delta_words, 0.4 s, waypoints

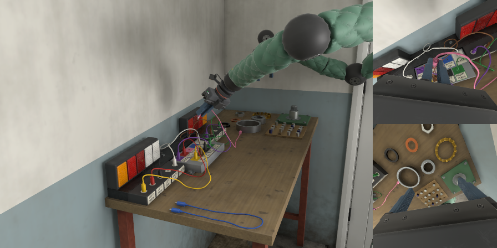R 419 349 1949, 0 100 0, 74 0 67, 110. L 50 403 1451, -64 71 31, 73 43 52, 12. Camera 604, -1 30 96, 100 3 0

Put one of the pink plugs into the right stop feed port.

R left 1 down 1 away 1 tipaway 0 L left 64 down 79 near 13 tipaway 21 ccw 23 tipright 10 close 12
